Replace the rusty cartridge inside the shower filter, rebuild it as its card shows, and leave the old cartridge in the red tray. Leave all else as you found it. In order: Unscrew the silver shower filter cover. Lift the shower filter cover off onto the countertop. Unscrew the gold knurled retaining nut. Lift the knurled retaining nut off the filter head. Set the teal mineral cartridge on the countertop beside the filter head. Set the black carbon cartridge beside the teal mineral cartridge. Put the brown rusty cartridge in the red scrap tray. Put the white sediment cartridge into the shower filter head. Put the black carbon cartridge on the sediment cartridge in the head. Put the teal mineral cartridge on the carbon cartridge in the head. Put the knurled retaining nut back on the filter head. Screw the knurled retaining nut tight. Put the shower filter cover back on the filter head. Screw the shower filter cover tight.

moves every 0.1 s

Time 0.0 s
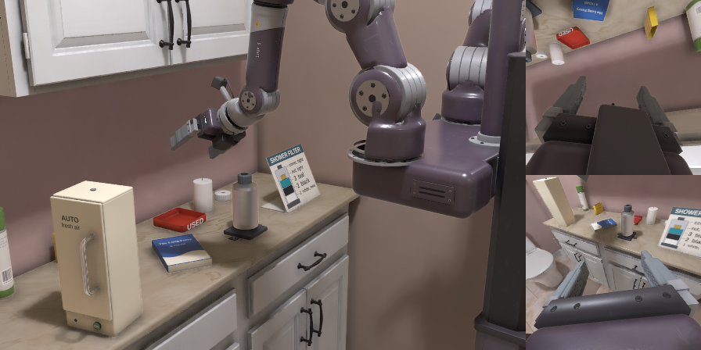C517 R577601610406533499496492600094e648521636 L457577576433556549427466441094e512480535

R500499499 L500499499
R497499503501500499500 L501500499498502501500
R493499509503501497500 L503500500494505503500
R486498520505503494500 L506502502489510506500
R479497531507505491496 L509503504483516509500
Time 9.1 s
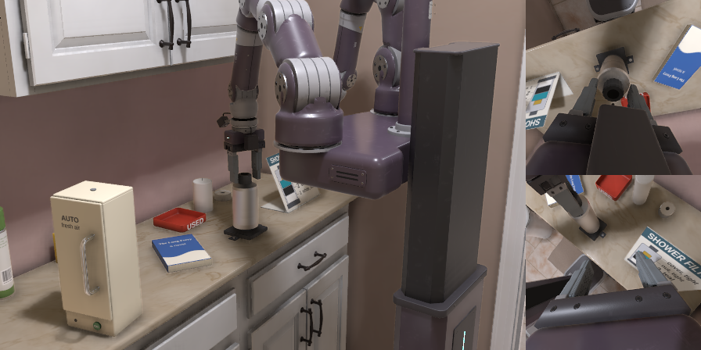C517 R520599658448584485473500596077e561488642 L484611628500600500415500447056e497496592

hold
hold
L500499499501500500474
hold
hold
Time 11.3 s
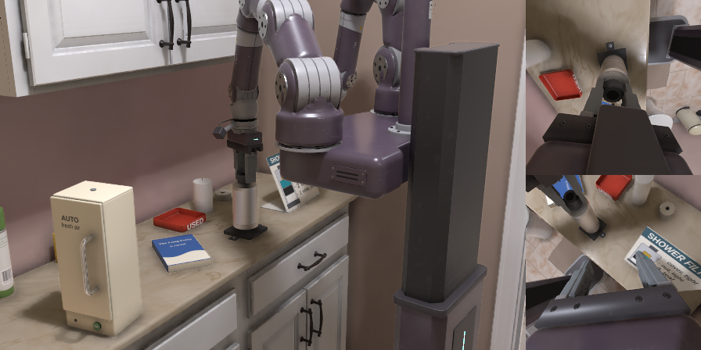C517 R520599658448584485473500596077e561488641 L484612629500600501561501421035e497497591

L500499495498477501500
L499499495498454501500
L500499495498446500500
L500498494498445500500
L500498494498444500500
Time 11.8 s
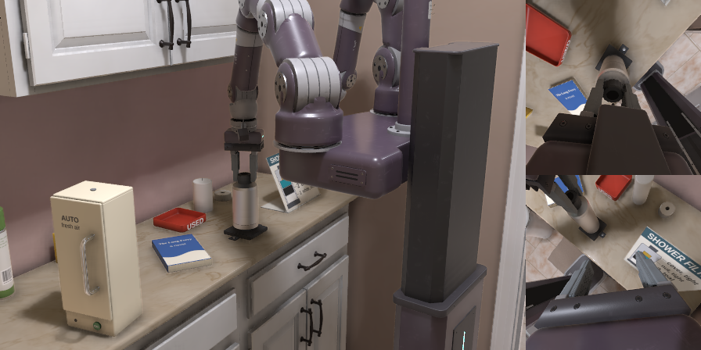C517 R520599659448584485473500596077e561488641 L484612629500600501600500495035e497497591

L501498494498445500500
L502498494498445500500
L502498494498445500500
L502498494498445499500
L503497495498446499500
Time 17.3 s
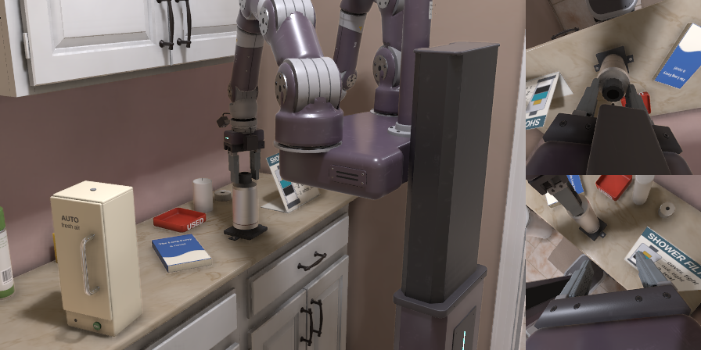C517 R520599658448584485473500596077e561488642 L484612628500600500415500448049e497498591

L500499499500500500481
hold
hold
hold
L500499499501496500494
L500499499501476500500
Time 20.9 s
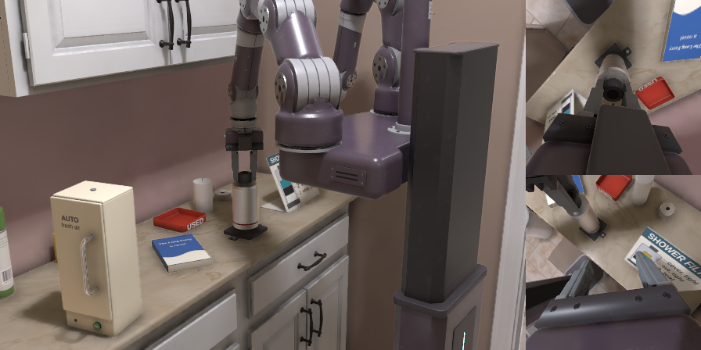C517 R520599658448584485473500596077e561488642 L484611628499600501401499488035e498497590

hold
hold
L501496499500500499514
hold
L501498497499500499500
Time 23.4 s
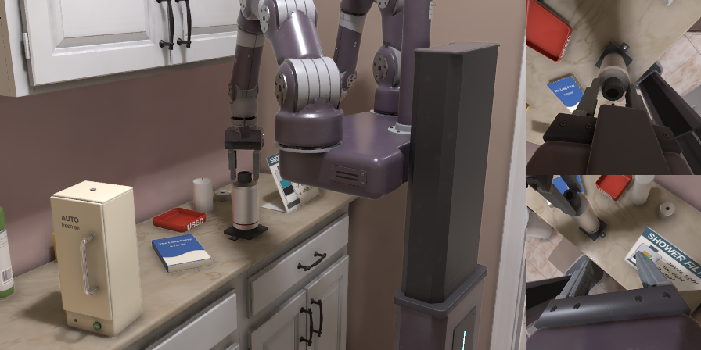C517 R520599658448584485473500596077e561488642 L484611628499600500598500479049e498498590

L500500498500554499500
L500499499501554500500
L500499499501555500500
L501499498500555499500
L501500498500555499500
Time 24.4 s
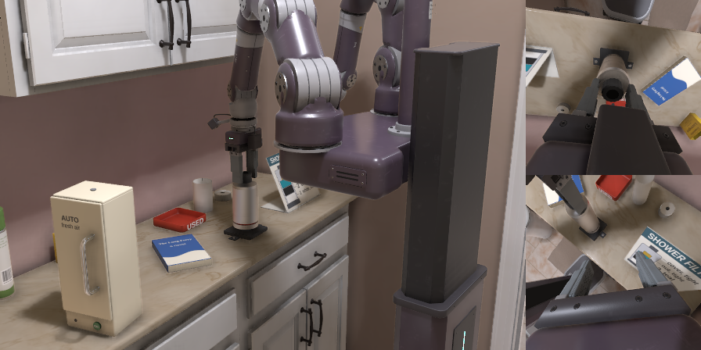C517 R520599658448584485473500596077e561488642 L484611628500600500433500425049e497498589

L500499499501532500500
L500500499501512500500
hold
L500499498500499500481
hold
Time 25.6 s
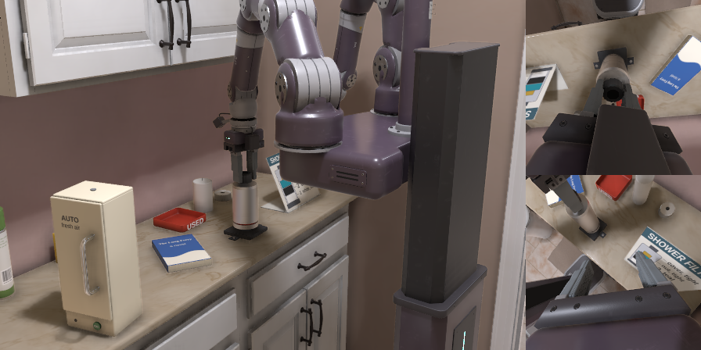C517 R520599658448584485473500596077e561488642 L484611628500600500430500429036e498498589

L500498498500445500500
L500498498500445501500
L500498498499445501500
L500498498499445501500
L500498498499445501500
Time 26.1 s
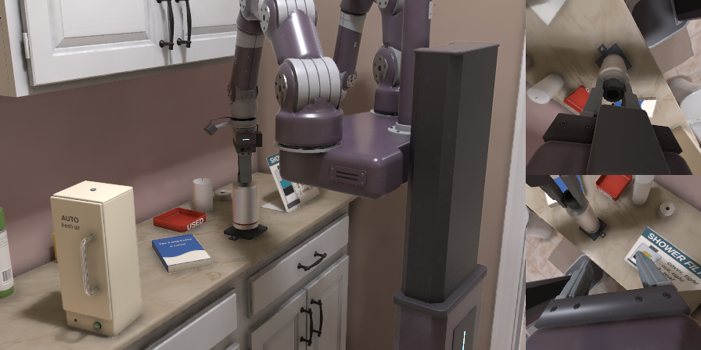C517 R520599658448584485473500596077e561488641 L484611628500600501526501404036e498498589

L500498498499445501500
L500498498499445501500
L500498497499445501500
L500497497498445501500
L500497497498445500500
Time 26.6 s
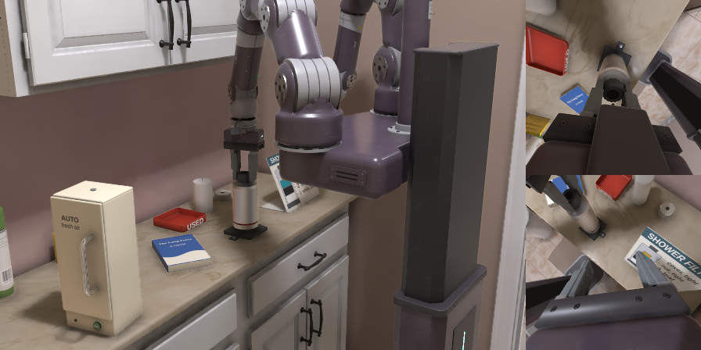C517 R520599658448584485473500596077e561488642 L484611628500600501597500474036e498498589

L500497497498445500500
L500497497499445500500
L501497497499445500500
L501497497498445500500
L501497497499445500500
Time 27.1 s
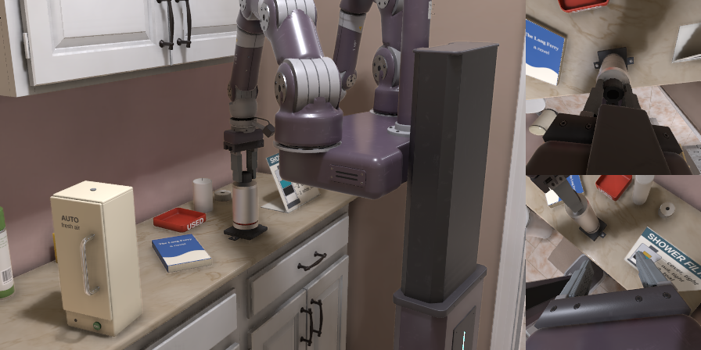C517 R520599658448584485473500596077e561488641 L484611628500600501570500571036e498498589

L501497497499445500500
L501497497499445500500
L501497497499445500500
L501496498499445499500
L501496498499445499500
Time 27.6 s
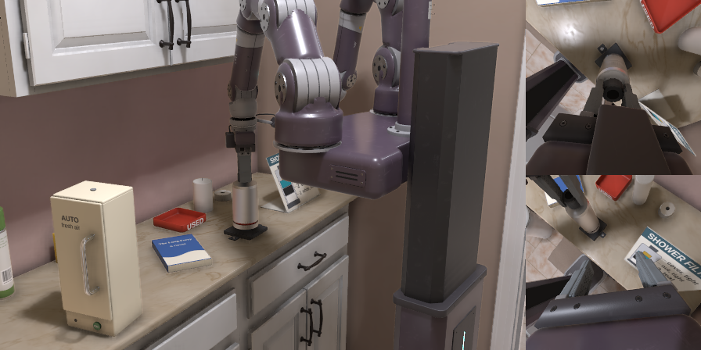C517 R520599658448584485473500596077e561488641 L484611628500600501474499597036e498498589

L501496498499444499500
L501496498499444499500
L501496498499445499500
L501496498499445500500
L501496498499445500500
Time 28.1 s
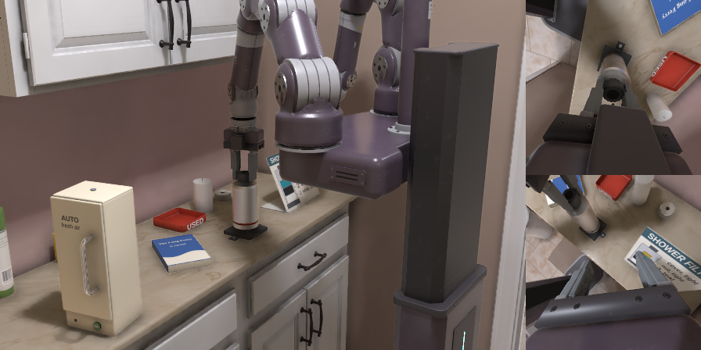C517 R520599658448584485473500596077e561488641 L484611628500600501403499526036e498498589

L501496498499448500500
L501496499499468500500
hold
L501496498500498499500
hold
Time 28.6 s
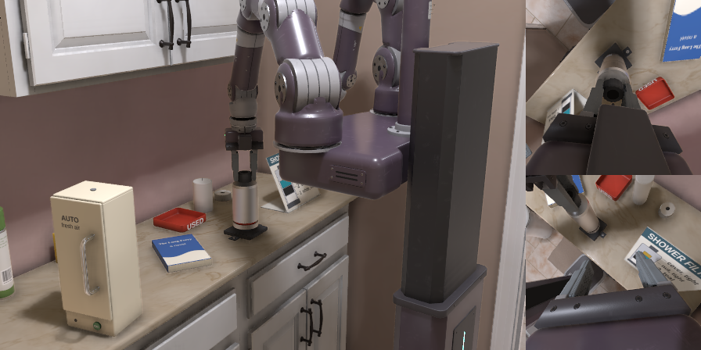C517 R520599658448584485473500596077e561488641 L484611628500600501401500487036e498498589

hold
L501496499500500499514
hold
hold
hold
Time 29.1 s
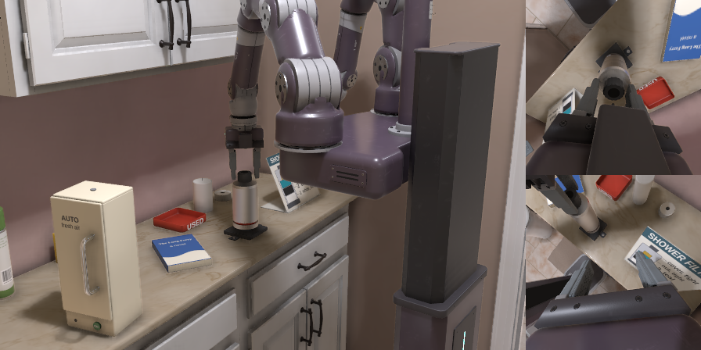C517 R520599658448584485473500596077e561488642 L484610628500600501401500487050e498497589

L499500498499504500500
L499500498500523500500
L500500498500544500500
L501499498500554500500
L501499498500555499500
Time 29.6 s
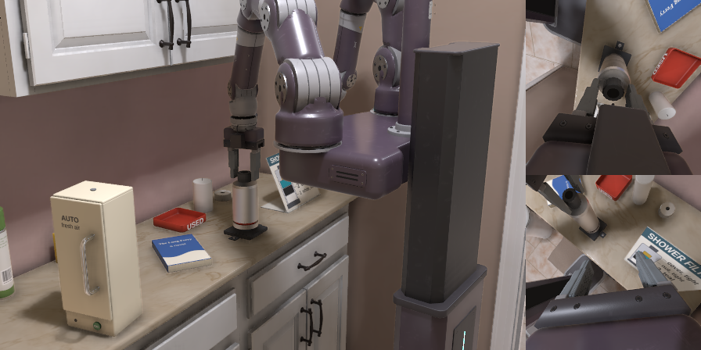C517 R520599658448584485473500596077e561488642 L484610628500600500409500541050e498498589

L500499498500555499500
L500500499501555499500
L500500499501554499500
Re500500499 L500499498500554500500e499498503
L500499498500555500500
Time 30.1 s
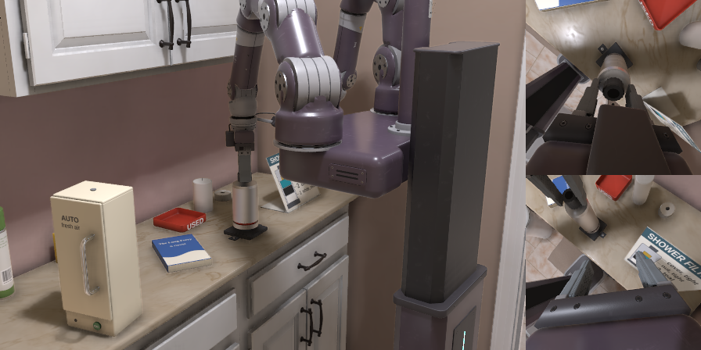C517 R520599658448584485473500596077e561488641 L484610628500600500500500600050e498497589

L501499499500555499500
L500499499500555499500
L500499499501555500500
L500500498501555500500
L500499498500555500500
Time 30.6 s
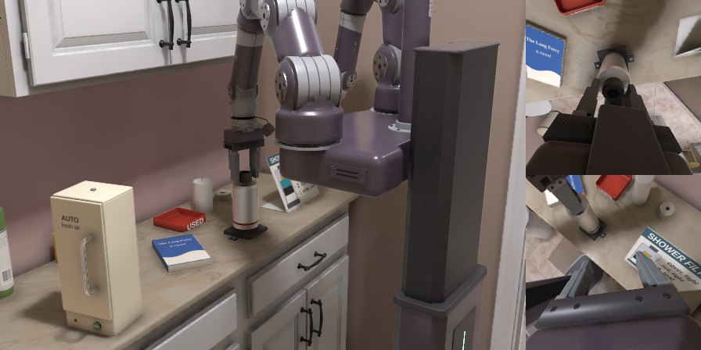C517 R520599658448584485473500596077e561488641 L484610628500600500587500550050e498497589

L500499499500555500500
L500499499500555499500
L500500498500554499500
L500500498500555500500
L500499499500555500500
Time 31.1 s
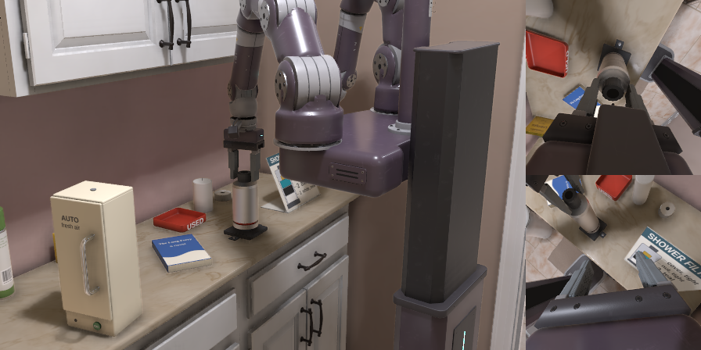C517 R520599658448584485473500596077e561488641 L484611628500600500591500459050e498497590

L500499499500555500500
L500499498501556499500
L501499498501555499500
L500500499500555500500
L500500499500555500500
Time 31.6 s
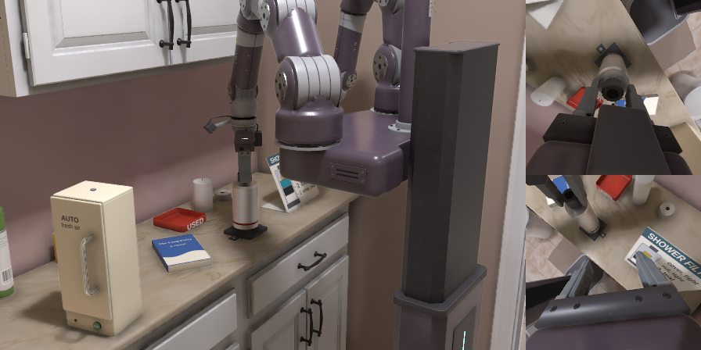C517 R520599658448584485473500596077e561488641 L484611628500600500500500400050e498498589

L500499498500555499500
L500499498501555499500
L500499499501555500500
L501499498501551500500
L501499498500532500500
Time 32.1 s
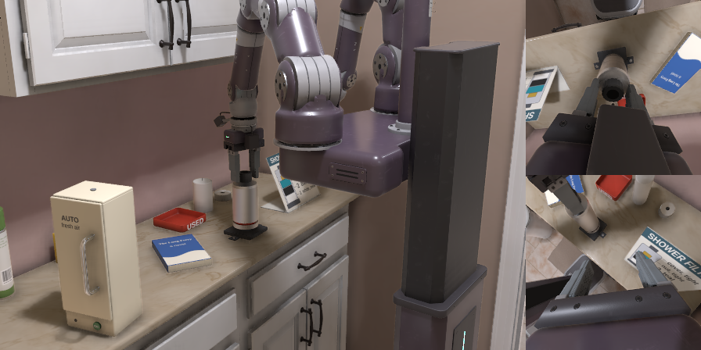C517 R520599658448584485473500596077e561488641 L484611628500600500417500444050e498497589

L500499499500511500500
hold
L500500499500500500481
hold
hold
hold
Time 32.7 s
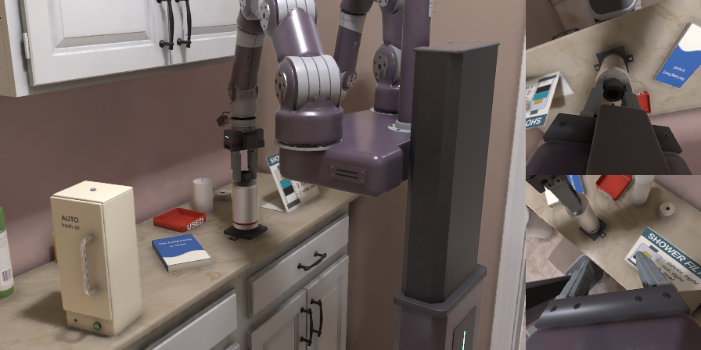C517 R520599658448584485473500596077e561488641 L484611628500600500415500448036e498498589

L500499498500499500493
L500499498500499500504
hold
hold
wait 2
L500499498500477500500
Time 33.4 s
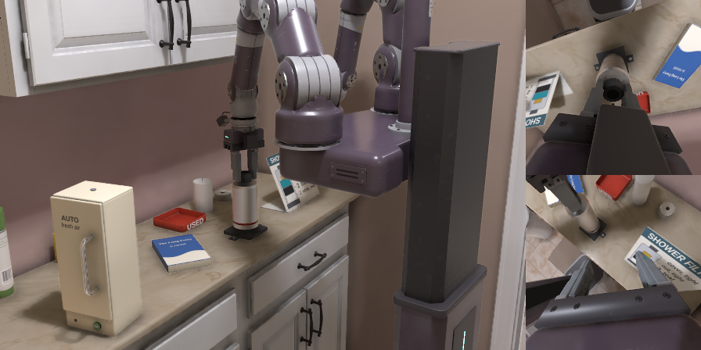C517 R520599658448584485473500596077e561488641 L484611628500600500417500444036e498498589

L500499498500454500500
L500499498500445501500
L500498498500444501500
L500498498500445501500
L500498498499446501500
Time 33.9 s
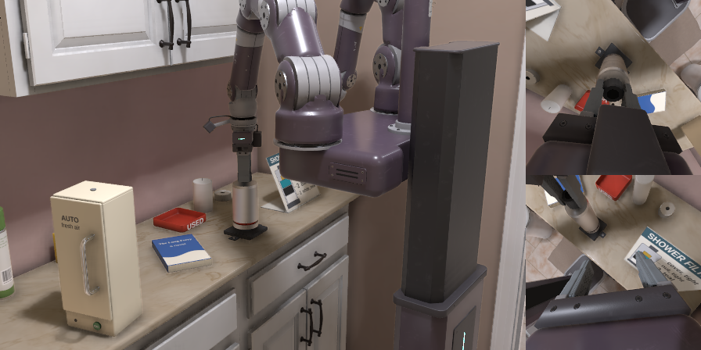C517 R520599658448584485473500596077e561488641 L484611628500600501506501400036e498497589

L500498498499445501500
L500498498499445501500
L500498498499445501500
L500498498499446501500
L500498498498445501500
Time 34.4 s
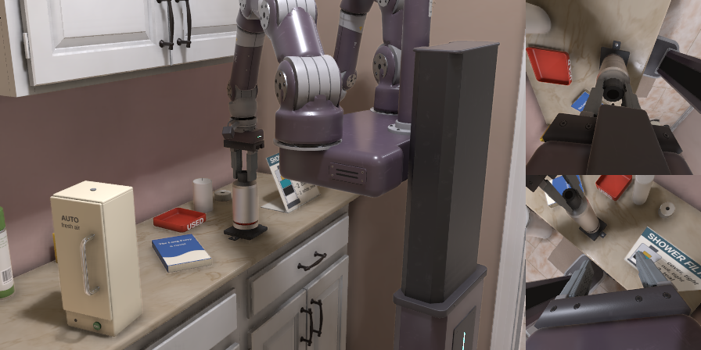C517 R520599658448584485473500596077e561488641 L484611628500600501589500455036e498497589

L500498497498444501500
L500498497498445500500
L500497497498445500500
L501497497498444500500
L501497497498444500500
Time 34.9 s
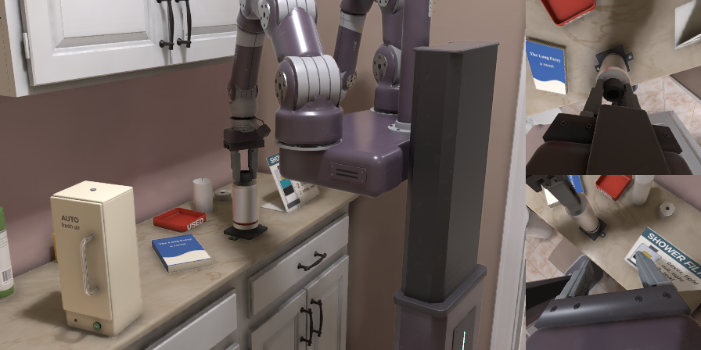C517 R520599658448584485473500596077e561488641 L484611628500600501584500555036e498497589

L501497497498445500500
L501497497498445500500
L501497498499444500500
L501497498499445500500
L501497498499445500500
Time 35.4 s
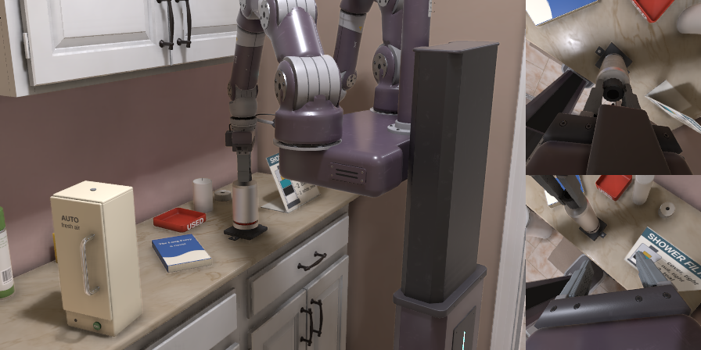C517 R520599658448584485473500596077e561488641 L484610628500600501495499600036e498497589

L501497498499445499500
L501496498499445499500
L501496498499444499500
L501496498499445499500
L501498498499446500500
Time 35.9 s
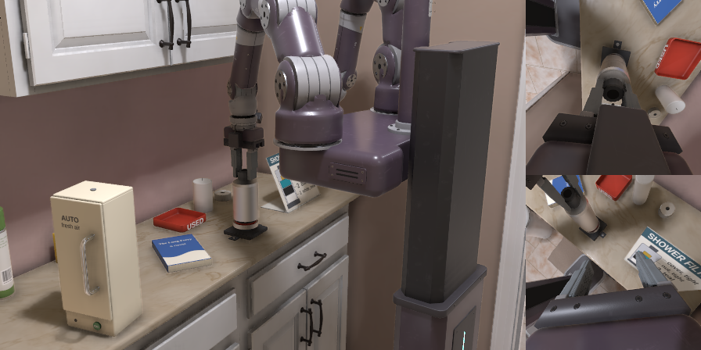C517 R520599658448584485473500596077e561488641 L484610628500600500411500545036e498497589

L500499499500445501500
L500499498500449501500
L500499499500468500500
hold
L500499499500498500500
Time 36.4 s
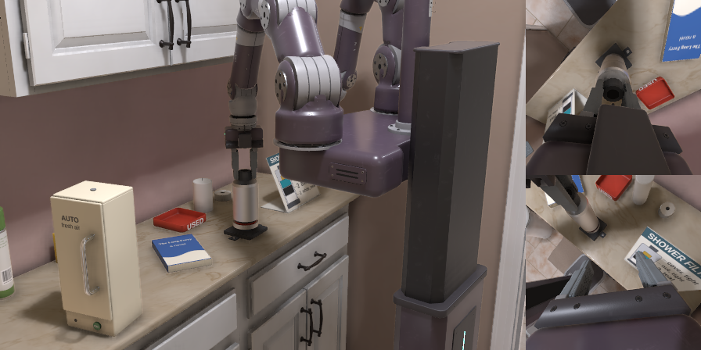C517 R520599658448584485473500596077e561488641 L484610628500600500401500487036e498497589

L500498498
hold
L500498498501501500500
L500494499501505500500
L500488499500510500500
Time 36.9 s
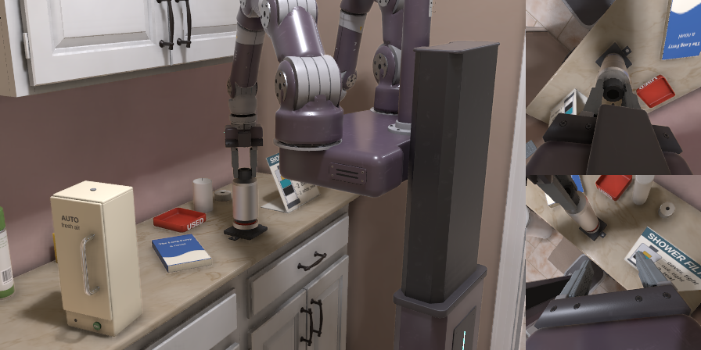C517 R520599658448584485473500596077e561488641 L484608628500600500400500492036e498496588

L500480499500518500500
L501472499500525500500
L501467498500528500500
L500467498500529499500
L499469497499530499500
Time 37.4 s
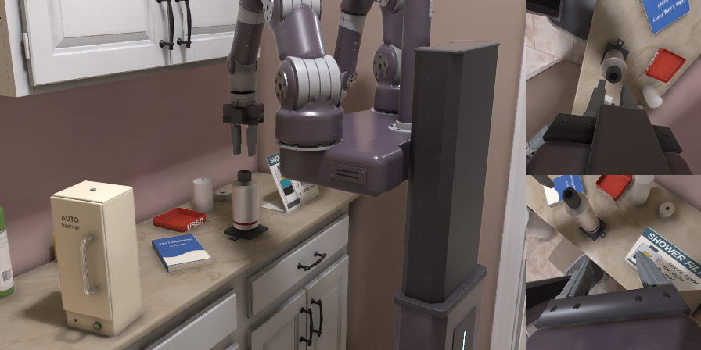C517 R520599658448584485473500596077e561488641 L484594628500600501406500535030e500487583

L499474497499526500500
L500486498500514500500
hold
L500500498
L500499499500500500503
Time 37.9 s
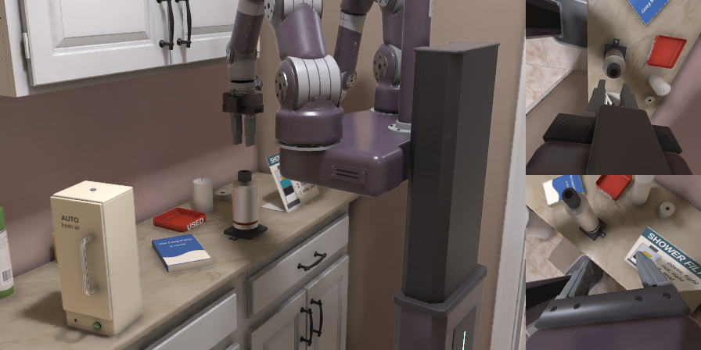C517 R520599658448584485473500596077e561488641 L484587628500600500417500556030e501483580

L500500499500503500500
L500503498500508500505
L501508498500516500500
L501512499500525500506
L500514499501531500500
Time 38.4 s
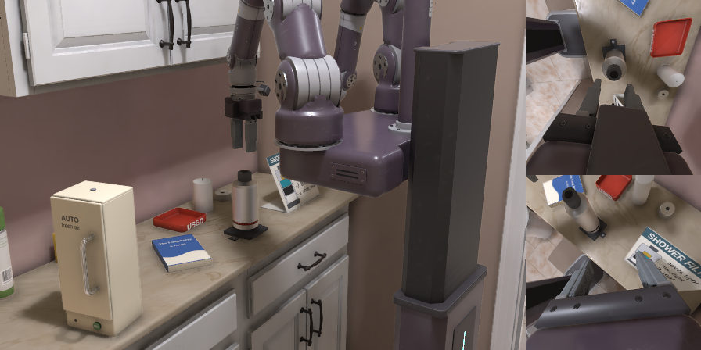C517 R520599658448584485473500596077e561488641 L484592628500600500438500578044e500485581

L500516499501534500506
L500516498500535500500
L500515499500534500506
L501516499500534500500
L501516499500534500503
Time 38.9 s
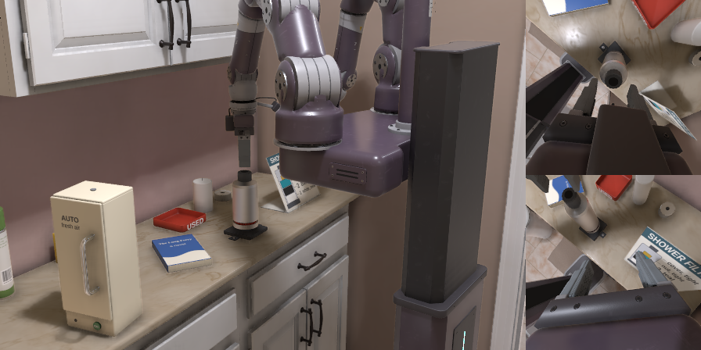C517 R520599658448584485473500596077e561488641 L484601628500600500499500600059e499491585

L500516498500530499500
L500516499501524499500
L500516498501516500500
L500514498500509500470
L500509498500505500500
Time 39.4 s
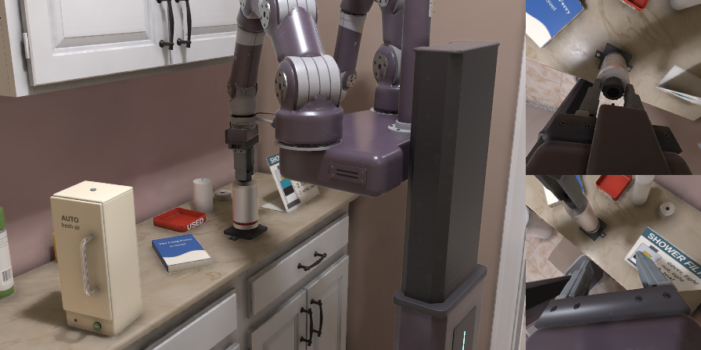C517 R520599658448584485473500596077e561488641 L484610628500600500532500595035e498497589

L500504499
hold
hold
L500503498500499500492
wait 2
L500502498500477500500
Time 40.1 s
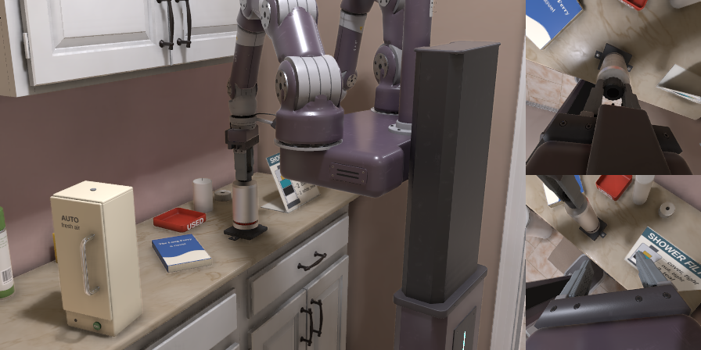C517 R520599658448584485473500596077e561488641 L484610628500600500533500594035e498497589

L500501498500454501500
L500501498500443501500
L501500498499441501500
L502499498499441501500
L502499499499440501500
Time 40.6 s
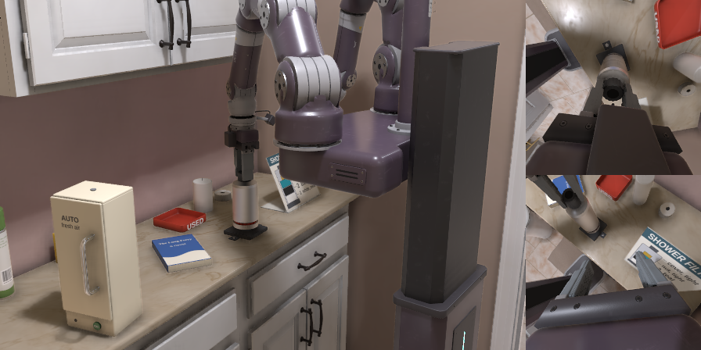C517 R520599658448584485473500596077e561488641 L484610628501600501456500590036e498497589

L501498498499439501500
L500497498499441500500
L500497498499441500500
L500496498499445500500
L500496498500463500500
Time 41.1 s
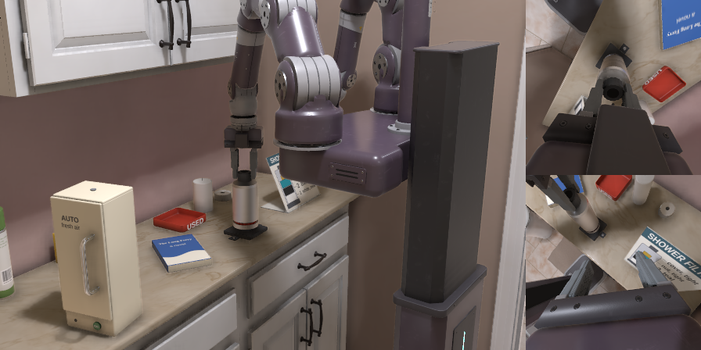C517 R520599658448584485473500596077e561488641 L484610628500600500400500501036e498497589

hold
hold
hold
L500498499500521500500
L501500498500546500500
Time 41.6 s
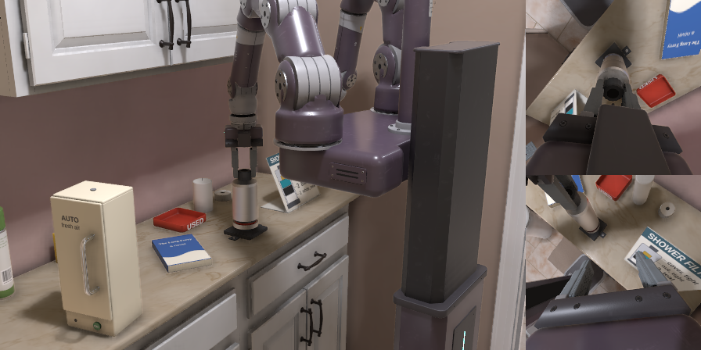C517 R520599658448584485473500596077e561488641 L484609628500600500400500501035e498497588

L501500499500555499500
L500500499500555499500
L500500498500555499500
L501500498501555499500
L501499499500555499500
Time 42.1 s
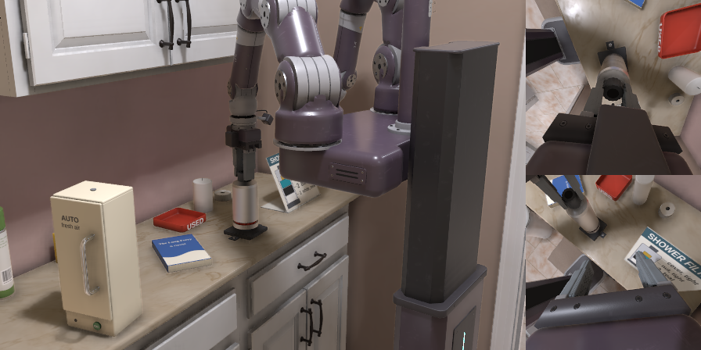C517 R520599658448584485473500596077e561488641 L484610628499600500450500587035e498497589

L501500499500555499500
L501500498500555499500
L501500498500551498500
L501500498500531498500
L501500498500511499500
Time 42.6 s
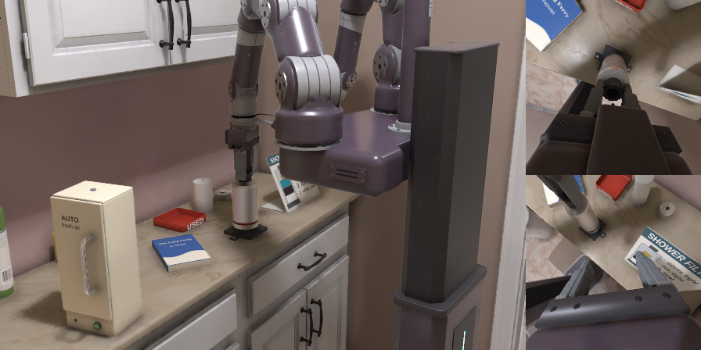C517 R520599658448584485473500596077e561488641 L484610628499600500537500593035e498497589

hold
hold
L501500498500523498500
L501500498499546498500
L501500498499554498500
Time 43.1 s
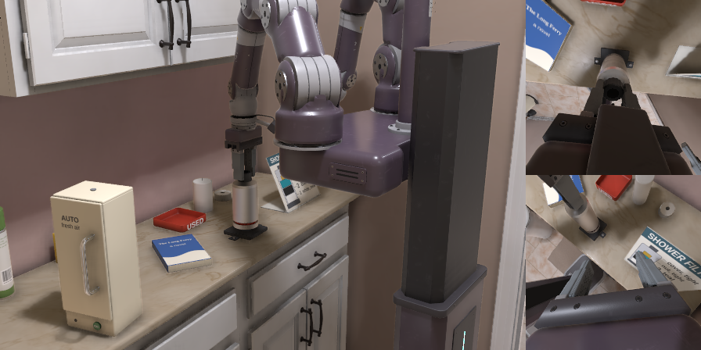C517 R520599658448584485473500596077e561488641 L484610628499600500560500580035e498497589

L501500497499554498500
L501500497499555499500
L501500497499551499515
L501500497499532499500
L500499498499511499500
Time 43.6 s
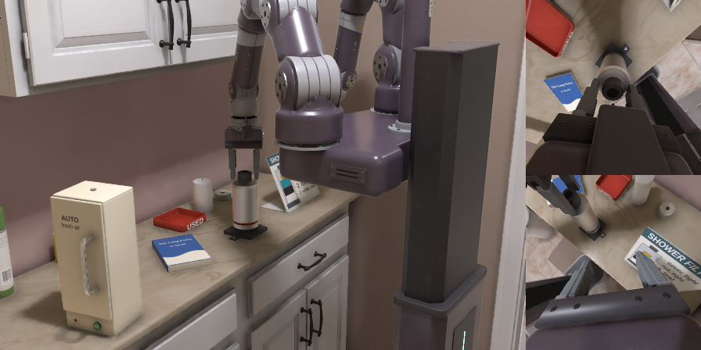C517 R520599658448584485473500596077e561488641 L484610628500600500600501494050e498497589

hold
L500499499500503500500
L500500499500523500500
L500499499500544499500
L500499499500553499500
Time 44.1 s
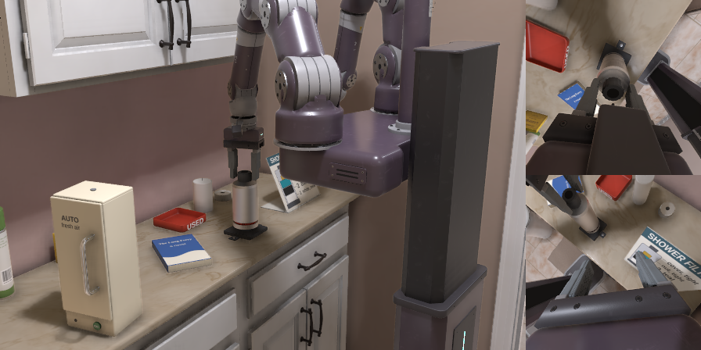C517 R520599658448584485473500596077e561488641 L484610628500600500591500459050e498498589

L500499498500555500500
L501499498501555500500
L501499499501555499500
L500500499500555499500
L500500499500551500500
